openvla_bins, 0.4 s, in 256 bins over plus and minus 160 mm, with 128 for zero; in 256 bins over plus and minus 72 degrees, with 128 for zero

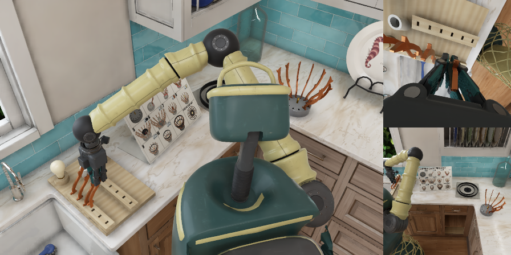R -329 178 1239, -2 75 66, 75 45 -49, 5. Base. Camera 1143, 1 -75 -66

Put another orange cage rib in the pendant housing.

128 122 122 128 128 128 0 128 128 128
